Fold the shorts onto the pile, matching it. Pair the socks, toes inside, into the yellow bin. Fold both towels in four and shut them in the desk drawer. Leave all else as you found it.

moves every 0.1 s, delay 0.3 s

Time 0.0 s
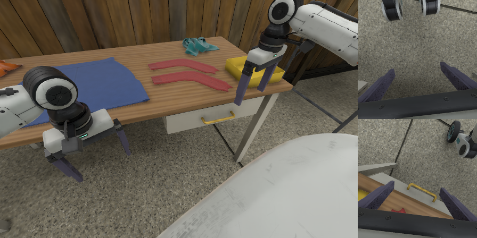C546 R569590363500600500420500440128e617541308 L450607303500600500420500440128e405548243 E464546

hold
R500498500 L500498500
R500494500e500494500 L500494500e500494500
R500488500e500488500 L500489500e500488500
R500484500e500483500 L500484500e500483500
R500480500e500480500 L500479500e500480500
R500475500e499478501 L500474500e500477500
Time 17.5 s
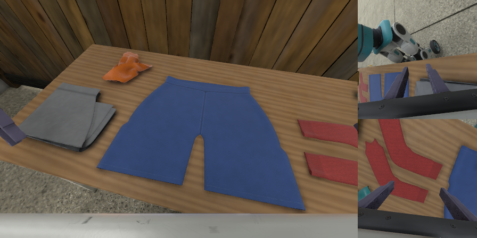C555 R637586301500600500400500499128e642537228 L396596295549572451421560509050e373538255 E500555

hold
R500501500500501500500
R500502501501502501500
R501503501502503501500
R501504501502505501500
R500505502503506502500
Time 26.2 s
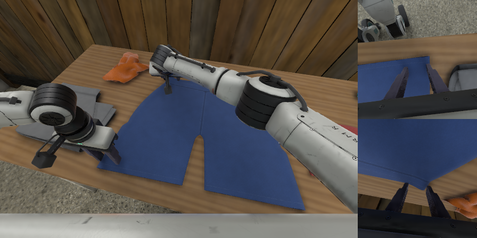C555 R496621392505578563400500508050e544557297 L448622293500600500402500517050e379541267 E500555

R500503502 L500503500
L500503500
R500501501 L500503500
R500501501 L500503500
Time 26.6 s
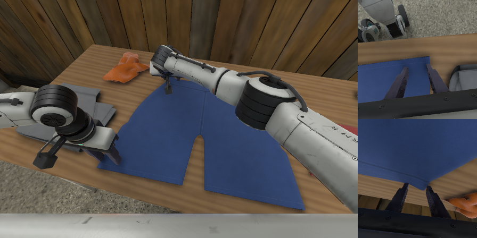C555 R496621393505578563400500508050e544557297 L448623293500600500402500517050e379542267 E500555

R500502501 L500503500
R500503502 L500503500
R500503502 L500503500
R500502501 L500502500
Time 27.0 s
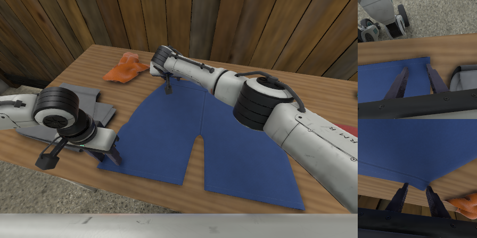C555 R496622393505578563400500508050e543557296 L448625293500600500402500517050e379542267 E500555

L500501500
hold
hold
hold
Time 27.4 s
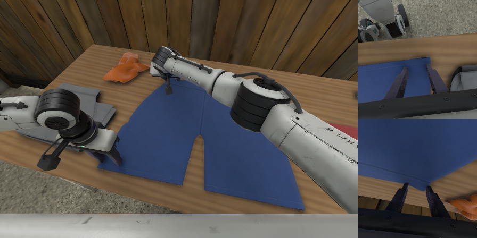C555 R496623394505578563400500508050e542557296 L448626293500600500402500517050e379543267 E500555

R500501500 L500501500
R500503499 L500502500
R499503499 L500503500
R500503499
R500503498 L500502500
R500503499 L500502500
R500502499 L500503500
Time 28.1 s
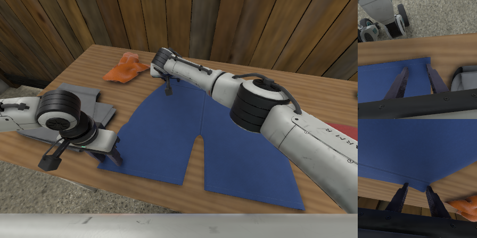C555 R496624394505578563400500508050e541558296 L448627293500600500402500517050e380543267 E500555

R500502498500500499500 L500503500
R500503499 L500503500
R500500501 L500500500
hold
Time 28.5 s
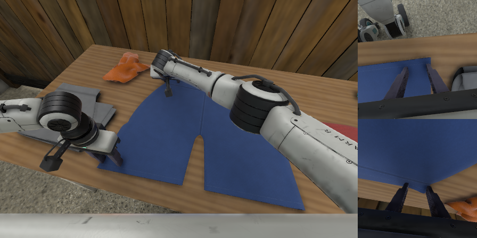C555 R496625393505578563400500508050e542559296 L448627293500600500402500517050e380544267 E500555

hold
R500500500500500501500
R500500500
hold
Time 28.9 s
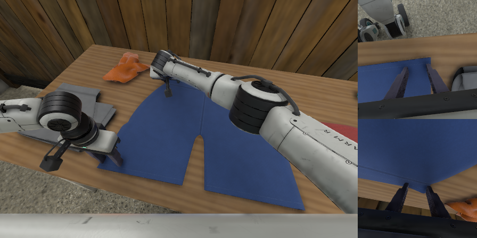C555 R496625393505578563400501508050e541559295 L448627293500600500402500517050e380544267 E500555

R500501500 L500501500
R500502500 L500502500
R499503500
R499505500 L500503500
R500506501
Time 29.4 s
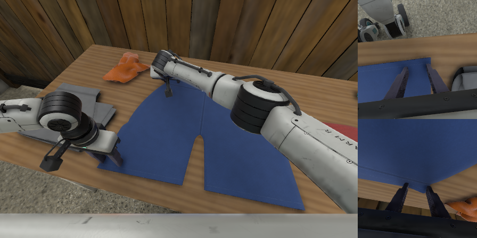C555 R496625393505578563400500508050e542559296 L448627293500600500402500517050e380544267 E500555

hold
R500505500
hold
R501506500499500500493 L501504499500501500493
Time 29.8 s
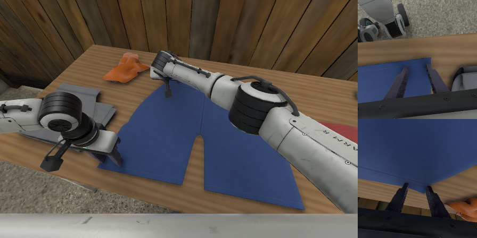C555 R495626394505577563400500508050e541559296 L448628294500600500402500517050e380544267 E500555

R502506500 L503503499
R504506500499501500490 L504503499500500500490
R505506499499501500492 L504503499499500500490
R506506499499500500490 L503504499499500501490
R506506499 L504503499
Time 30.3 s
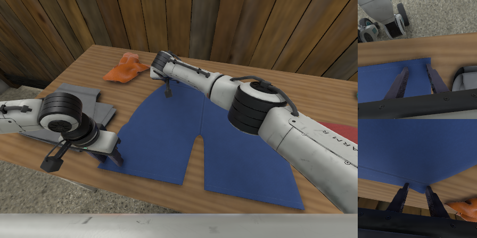C555 R496625394505577563400500507043e541559296 L449628293500600501402500518050e380544268 E500555

R506506500499500500490 L504503499500500500490
R507506500499501500500 L504504499500500500490
R507506500499501500494 L504504499500500500490
R508506499 L504504499499500500493
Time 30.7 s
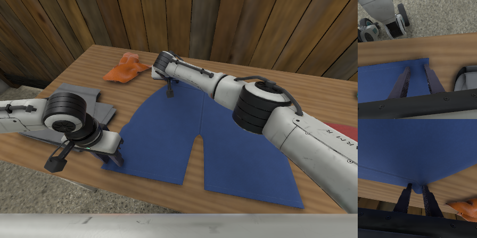C555 R497625393505577563400500507030e544559296 L451627293500600500402500518032e381544269 E500555

R507506500499501500493 L504504498499500500490
R508506500 L504503498
R507506500499500499495 L504504498499500500494
R507506500 L503504499499500500494
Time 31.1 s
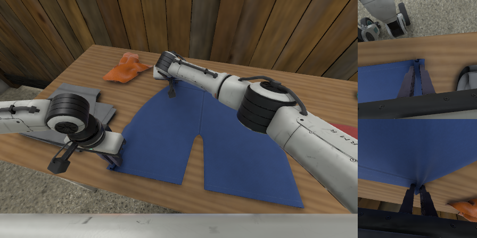C555 R499625393504577563400500508016e546560297 L452628293500600501402500518015e382545271 E500555

L501504499499500500495
R505505500 L501503499500500500495
L501503499500500500495
L500504499
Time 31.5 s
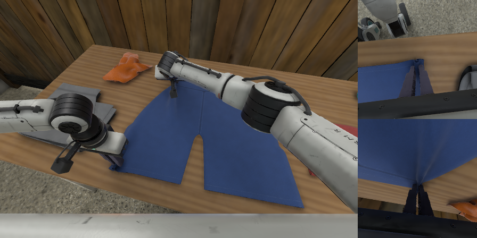C555 R500625393504577563400500507005e549560297 L454627293500600501402500518011e383545272 E500555

hold
hold
R504503501 L501497498499500499500
R505499500 L504489498
R506494499 L507479498499500499500
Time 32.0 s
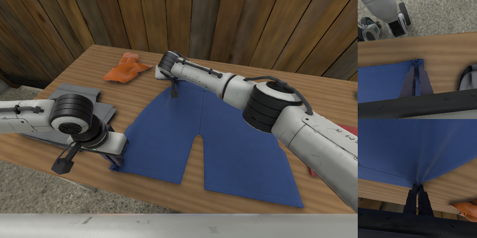C555 R500625393504577563400500507005e549560297 L454627293500600501402499518010e383545272 E500555

R505490499499500500500 L510471498498499499500
R505487499499500500500 L511469497
R505486499 L513470497499500499500
R506486498 L515471496499500499500
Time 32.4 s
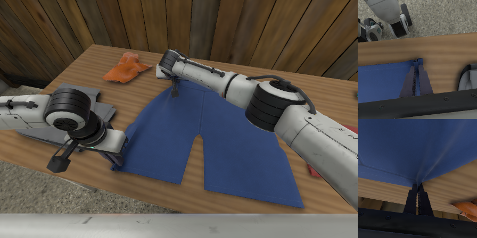C555 R501624392505578563400500508005e551560298 L455624292501600500402501518010e383543272 E500555

R507487498 L516472496499499499500
R507488498499499500500 L518473496
R507488498 L520474496499500498500
R508488498 L521474496e514482513
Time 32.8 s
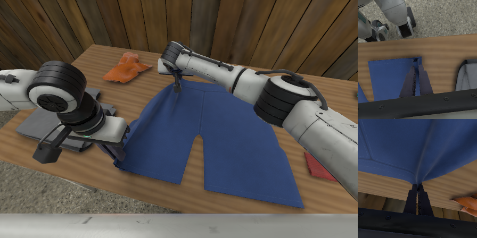C555 R504618391505578562400500508005e556558299 L461609290502600499401503517010e386538276 E500555

R508488497 L521475496500499499500e516483514
R509489497500499500500 L522476496500499499500e518486514
R508489497 L523477495499499498500
R509489497 L523477495
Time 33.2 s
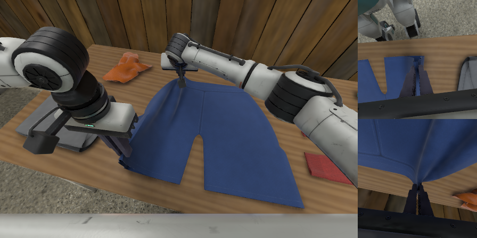C555 R507612390504579562400500507005e561556300 L470596289505600498401505516010e392532282 E500555

R509489498 L524477495
R509490498499499500500 L525479495500499499500
R510490497e510492502 L526480495500499498500
R509491497 L527481494
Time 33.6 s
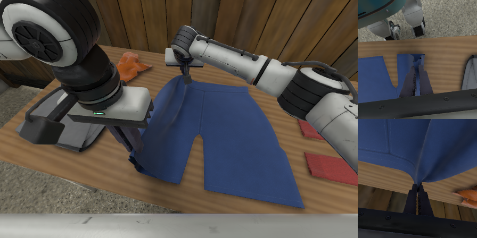C555 R511607389504579562400500506005e567555300 L480586286506600497401507515010e401525288 E500555

R509491497 L527482494499500498500
R510491497500499500500 L528483495
R510492497 L527484494499499498500
R508494498 L523487495
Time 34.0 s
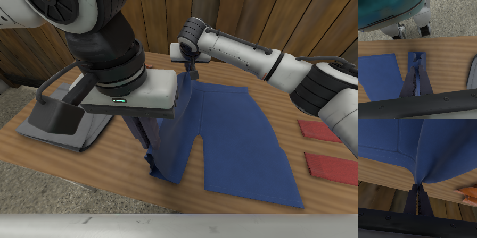C555 R515603388503579561400500505005e572552301 L492577284508600497401508514010e412519293 E500555

R505495499 L516492496
L508496498
R501500500
L500500500
